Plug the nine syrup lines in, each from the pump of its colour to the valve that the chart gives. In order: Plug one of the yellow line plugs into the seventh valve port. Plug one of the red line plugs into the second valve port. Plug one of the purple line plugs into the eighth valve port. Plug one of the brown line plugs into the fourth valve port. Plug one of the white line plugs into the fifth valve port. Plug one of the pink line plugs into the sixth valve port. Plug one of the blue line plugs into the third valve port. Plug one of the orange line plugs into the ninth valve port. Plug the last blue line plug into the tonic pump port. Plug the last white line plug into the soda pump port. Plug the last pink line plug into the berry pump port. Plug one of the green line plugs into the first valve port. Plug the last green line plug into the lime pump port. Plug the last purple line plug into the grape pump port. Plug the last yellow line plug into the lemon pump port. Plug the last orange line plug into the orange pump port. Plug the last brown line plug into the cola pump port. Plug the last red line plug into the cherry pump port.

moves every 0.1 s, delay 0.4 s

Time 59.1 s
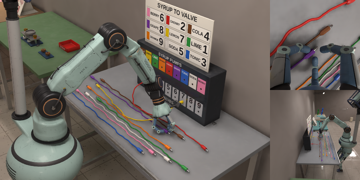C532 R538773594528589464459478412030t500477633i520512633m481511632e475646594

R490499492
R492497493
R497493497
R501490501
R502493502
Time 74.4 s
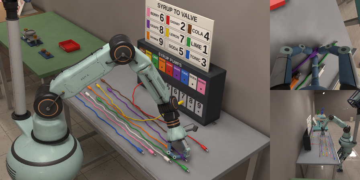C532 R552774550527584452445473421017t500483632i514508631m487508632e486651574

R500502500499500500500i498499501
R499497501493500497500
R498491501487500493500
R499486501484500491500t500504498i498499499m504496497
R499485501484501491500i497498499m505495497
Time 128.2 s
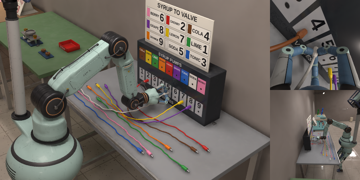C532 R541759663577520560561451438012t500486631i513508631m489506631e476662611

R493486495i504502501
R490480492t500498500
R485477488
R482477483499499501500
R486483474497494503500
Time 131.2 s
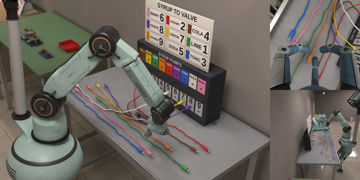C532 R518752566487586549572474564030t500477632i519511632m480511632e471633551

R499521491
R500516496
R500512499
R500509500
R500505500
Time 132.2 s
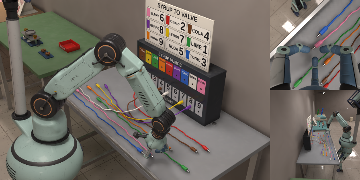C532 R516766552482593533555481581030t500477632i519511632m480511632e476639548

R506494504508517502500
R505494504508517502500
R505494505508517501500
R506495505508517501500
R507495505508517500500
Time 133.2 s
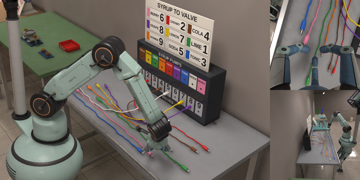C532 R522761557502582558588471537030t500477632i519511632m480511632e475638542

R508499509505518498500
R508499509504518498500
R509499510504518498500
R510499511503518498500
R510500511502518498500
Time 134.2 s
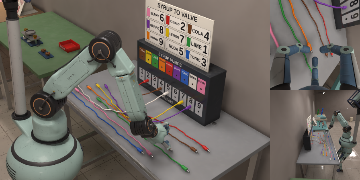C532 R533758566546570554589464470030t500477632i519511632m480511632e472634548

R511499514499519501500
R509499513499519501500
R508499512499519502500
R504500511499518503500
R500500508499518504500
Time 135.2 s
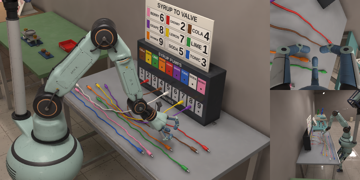C532 R542758577566574511551466421030t500477632i519511632m480511632e468630571

R482499491501518507500
R482500490502517507500
R481501489502517507500
R480500488503518508500
R480500487503517508500
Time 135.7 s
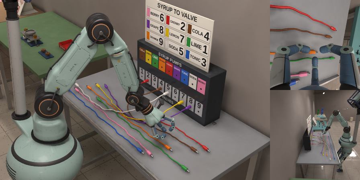C532 R534758574558581490526470408030t500477632i519511632m480511632e463627575

R480502487504517507500
R480503487504517507500
R481506487505517507500
R483509488505516507500
R486512490503510505500
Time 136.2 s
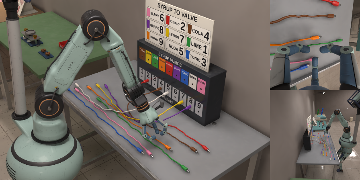C532 R523758567541589479499477403030t500477632i519511632m480511632e459624575

R489514493501505502500
R492513496500502501500
R496509498
R498505499
hold
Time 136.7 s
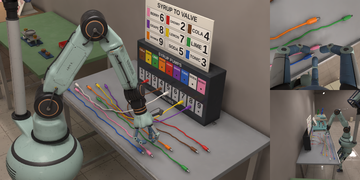C532 R513763561526594477477483404030t500477632i519511632m480511632e461625572

hold
hold
R501493500500507500500
R501487502500515499500
R499487505500517499500
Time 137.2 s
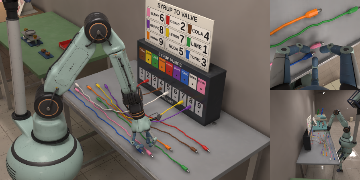C532 R512766560525594476476482405030t500477632i519511632m480511632e463627573

R498490506499517500500
R498492508499518500500
R498495510500518500500
R497498511500518500500
R497502512499517500500
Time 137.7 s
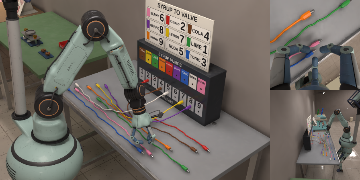C532 R511761562520593470454482413030t500477632i519511632m480511632e460625574

R498506510499517500500
R498509507500517500500
R499510505500515500500
R499511503499512500500
R500510501500508500500
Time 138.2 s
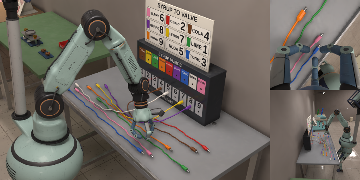C532 R509761567509593464428481433030t500477632i519511632m480511632e461627579

R500509500500505500500
hold
R500502500
hold
hold
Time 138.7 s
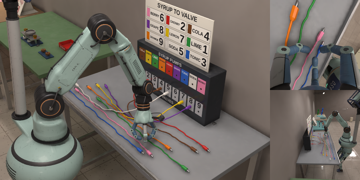C532 R509766569502593462416481449030t500477632i519511632m480511632e467632581

R497501503502494501500t500506500i496498500m504498500
R494503506504489501500
R493504507504487501500i496498500
R493504507504487501500t500503500i496498500m504498500
R494504508504487501500t500503500i496497500m504498500
R494504507504487501500t500503500i496497500m504498500
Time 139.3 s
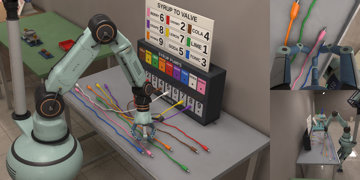C532 R508767570504594465420482442023t500481632i517510632m482510632e466631581

R493505507505487501500t500504500i496497500m504498500
R494505507504488501500t500504500i496498500m504498500
R496505504503492501500t500504500i496498500m504498500
R497505502502496501500t500504500i496498500m504497500
R498505501501498500500t500504500i496498500m504497500
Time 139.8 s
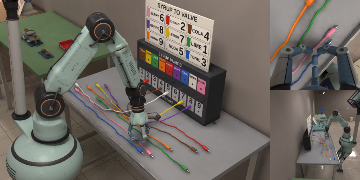C532 R504769574510596474437486423012t500486632i512506633m488507632e464630581

R500504501t500504500i496498500m504497500
R500504500t500505500i496498500m504498500
R500504500t500502499i497498498m503499498
Rt500503498i495497497m504498497
Rt500503497i495497496
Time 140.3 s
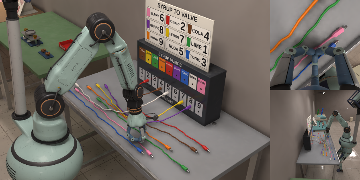C532 R503772576511597478444488418000t500492633i507504633m493504633e465630581

Rm504497497
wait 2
R500502500
R500504500
R500504500
R500504500
R500504500
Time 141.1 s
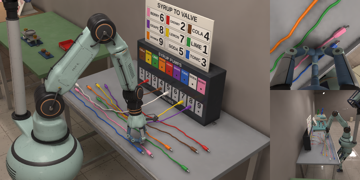C532 R503773576511597478444488418000t500493633i506504634m493504633e466631581

R500504500t500504498i494497496m505497497
R500500500m505497497
hold
hold
hold
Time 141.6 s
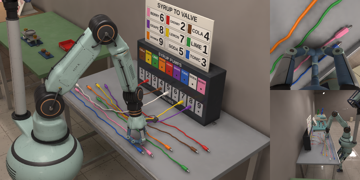C532 R503775576511597478444488418000t500493632i505504633m494504632e467632582

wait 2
R500500499
R503501494
R507501488
R509501485
R509502485
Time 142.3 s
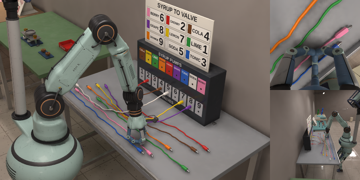C532 R503775576511597478444488418000t500493632i506504634m494504633e467632582

R509502485
R510502485
R510502485i495496496
R509502485
R506502490
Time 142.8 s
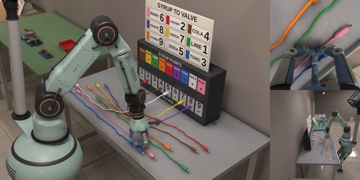C532 R506775570511597479444488418000t500494632i505504633m494504633e469633577

hold
hold
R501502499
R501501499
R501496499t500499499i499499497m501500498
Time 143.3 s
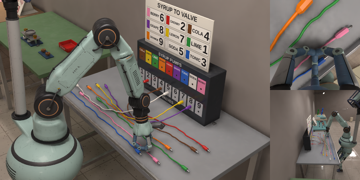C532 R510775564511597479444488418000t500494632i506504633m494504633e471633574

R501491499t500491500i507503498m493504499
R500484500t500485502i513507499m488507500
R500480500499499500500t500486501i513507500m488507500
R501472498495498498500i509505501m492505501
R503466495490497495500
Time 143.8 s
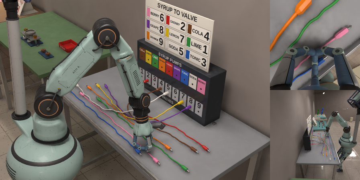C532 R510774563511597478444488418000t500493632i506504633m493504633e469632574

R508472486487497494500
R513483477487497493500
R514496477488497493500
R510506482489497494500
R506511490492498496500
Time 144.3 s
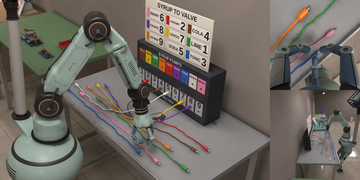C532 R511760561517594470446483417029t500477633i520511633m481511633e459624574

R502512497495499498500
R500510499
R500508500
R500505500
hold
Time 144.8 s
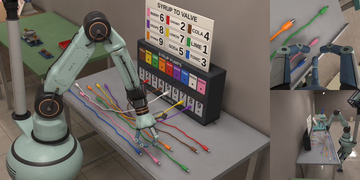C532 R517760552527585454448473419029t500477633i520511633m481511633e464628575

hold
R504505492
R509511485
R511514484
R508514486
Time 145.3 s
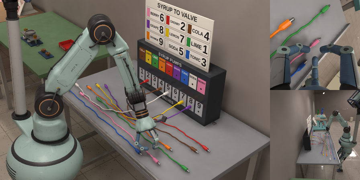C532 R517762551528584453448472419029t500477633i520511633m481511633e466630576

R504512491500501499500
R502512496
R501511500
R500509500
R500507500
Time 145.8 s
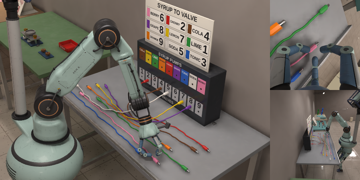C532 R521769545527584453448472419029t500477633i520511633m481511633e473635573

R500505500
R500504500
R500503500
R500502500
Rm499500500
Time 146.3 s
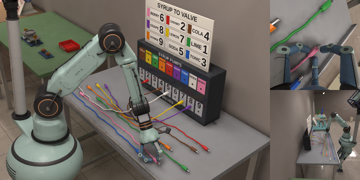C532 R522773544528584453447473420029t500477633i520511633m481511633e476639573

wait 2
R499501500t500505500i496498500m503497500
R499501501
R499502501i496497500m504497500
R500503500t500503500i498499500m504498500
Rt500503500i499500500m504498500
R500504500t500498500m504498500
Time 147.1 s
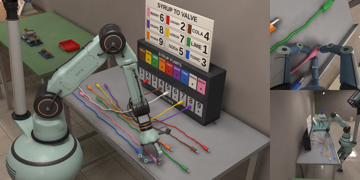C532 R521774544528584453447473420025t500480632i518511633m482511632e477639573

R500505500t500500499i497498499m501499499
Rt500501498i495497497m503497497
Rt500502499
Ri494497498m502497498
hold
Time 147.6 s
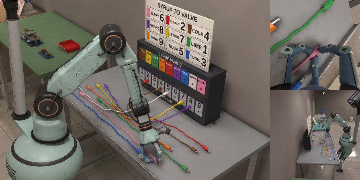C532 R521774545528584453447473420020t500483632i518510632m487509633e477639573

hold
R499498500493500497500i497498500
R498492500486500493500
R499487501483500491500t500503499m503496499
R499485502483500490500t500504498i499499500m504496497
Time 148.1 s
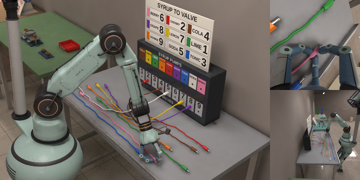C532 R521774545528584453447473420017t500483631i516509630m488509631e477639573

R499485501483500490500t500505498i498499500m505495497
R499484502484499491500i495498498m505495496
R499480505489494494500t500505497i495497497m506494495
R500476510494488496500t500506497i495497497m507493495
R502478519498484499500m508493494
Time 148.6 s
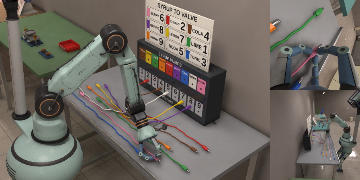C532 R521768545539565435443462428015t500484632i513507630m488508632e478643584

R503484527501482501500i498499500
R504489533502481502500i499499500m507492493
R505491536501482502500t500507496m508492493
R506492537501482502500m507492493
R506492538502481502500m507491493
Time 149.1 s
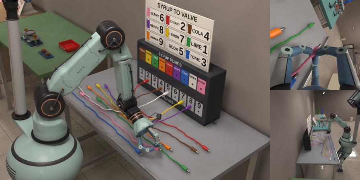C532 R522757551557552437454457423012t500484632i509505628m488508632e471637587

R506492536502481502500t500507495m508490492
R506492537501481502500t500508494i497498499m509490491
R506492537501481502500t500509494m510489490
R506491537501481502500
R506492537501481503500
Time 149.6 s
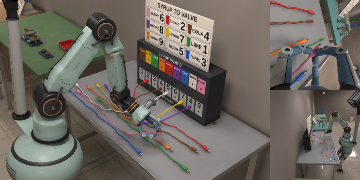C532 R526752572573556461485458410012t500484632i509505629m488508632e463631589

R506492537501481503500m510488490
R507492538501481503500
R507493538501481502500
R507495538500481502500
R507496538500481503500
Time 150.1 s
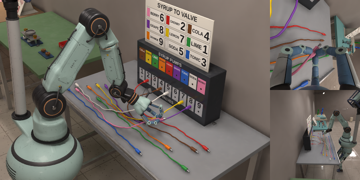C532 R529748593579560489519459411011t500484632i509505629m488508632e457627588

R508498539500481503500t500510493i498498500m510487489
R508499538500481503500
R508500537500481503500
R508502537500481502500
R507508536500481502500
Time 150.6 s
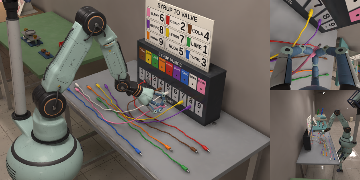C532 R533745615575564516550461423011t500484632i509505629m488508632e455626588

R507514533499483502500
R506520526500490502500i499499500m510487488
R505524519
R506520513
R508513509t500508494i502500502m509488490
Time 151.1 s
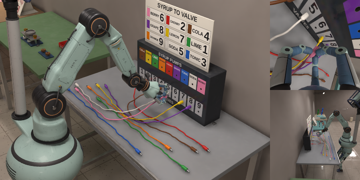C532 R536748636563567540575462445011t500484632i509505629m488508632e461630591

R509507507t500507495i504501503m507490492
R508505506
R507502506t500508495
R505500505i500500501
R504500503
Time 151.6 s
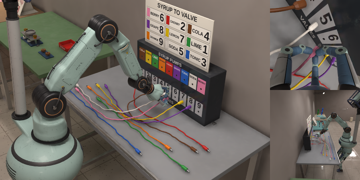C532 R540757645559568543578464450012t500484632i509505629m488508632e467638596

R503501502
hold
hold
Ri499499499
hold
